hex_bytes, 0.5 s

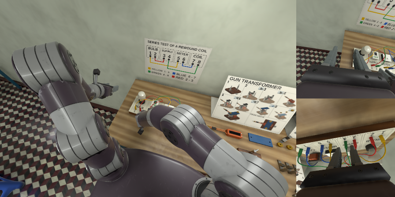R 28 689 392, 22 80 56, -94 1 35, 29. L -210 538 494, 25 62 74, 95 0 -32, 50. Base. Camera 783, 0 80 61, 100 0 0

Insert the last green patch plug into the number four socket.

6F07E93C47ED7407FC944800800800800800800780800800800
